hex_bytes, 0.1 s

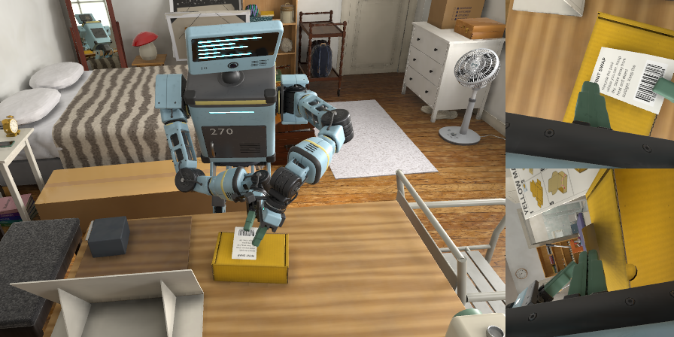R -43 857 988, -27 22 -94, 1 97 23, 0. L -14 829 895, -43 87 -23, -4 23 97, 0. Base. Camera 1767, -2 54 84, 100 3 0

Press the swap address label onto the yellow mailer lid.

7FC83C81E816802801FFF860832871800800800FF5800800800
